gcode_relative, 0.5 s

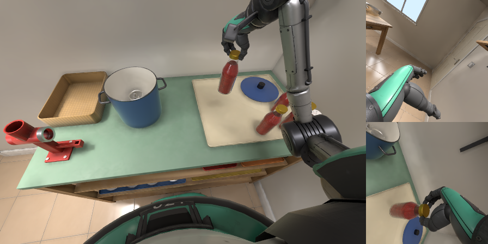R 504 -264 308, 15 -39 -91, 93 36 -1, 29, tips 15 24 124, 24 69 125, 6 66 125, -10 42 56, -22 42 51. L 277 613 256, 83 46 -33, 48 -87 -1, 96, tips 15 12 123, 21 -106 124, 4 -106 125, -13 -107 122, -28 -104 102. Base. Camera 105 -14 543, 56 -11 -82, -18 -98 1

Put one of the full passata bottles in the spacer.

T1 G91 G1 X29.7 Y109.2 Z32.4 A0.1 B-0.3 C16.6 S13.9
